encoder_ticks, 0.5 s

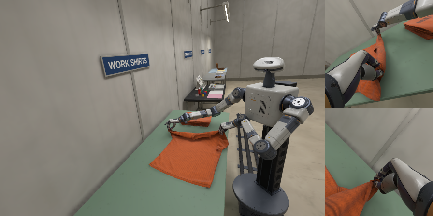R joints 13 45 -4 78 -163 22 -151, 657 -552 80, 56 -16 -81, 78 -22 59, 0, tips 15 31 123, 21 45 124, 3 43 124, -12 47 121, -28 87 110. L joints 49 1 -99 122 -3 -85 81, 284 -200 93, 13 -31 -94, -78 55 -29, 0, tips 14 -41 125, 22 -51 126, 5 -51 126, -12 -47 122, -27 -49 109. Torso joints 709. Base. Camera 1129 735 795, -30 -89 -33, -93 35 -11
2199,2559,2007,2937,195,2296,325,0,15,31,123,21,45,124,3,43,124,-12,47,121,-28,87,110,2600,2064,920,3432,2018,1086,2974,0,14,-41,125,22,-51,126,5,-51,126,-12,-47,122,-27,-49,109,709,0,0,2048

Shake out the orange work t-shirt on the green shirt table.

2217,2578,1976,2879,228,2282,320,0,19,58,112,19,30,116,5,38,121,-12,47,121,-27,89,110,2579,2032,916,3359,2043,1134,2957,0,19,-75,107,19,-30,116,5,-39,120,-12,-48,122,-27,-50,109,709,0,0,2048
